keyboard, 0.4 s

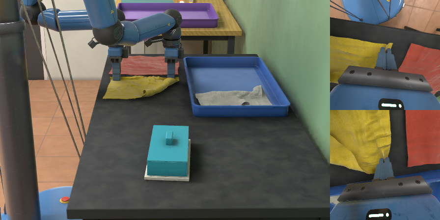R 27 660 1943, 0 100 0, 2 0 100, 3. L -179 660 1946, 0 100 0, 2 0 100, 5. Base. Camera 673, 0 38 93, 100 -1 0

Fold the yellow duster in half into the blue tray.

R> r5 s2 z2 L> r5 s1 x1
